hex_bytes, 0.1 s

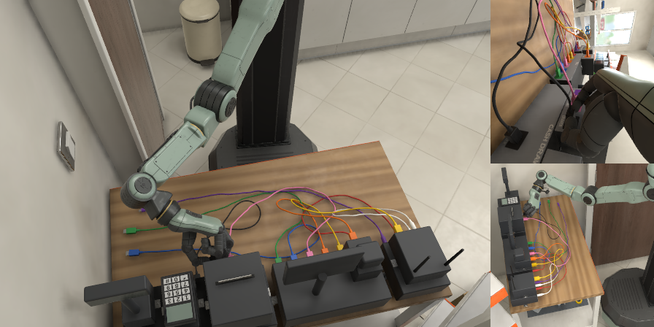R -92 987 347, 22 67 -71, 97 -6 25, 3, tips 23 40 128, 24 70 131, 8 54 76, -13 52 67. Base. Camera 1108, -1 84 55, 100 2 0

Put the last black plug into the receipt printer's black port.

800800800800800800FFF800800800800800800800800800800800800804800803
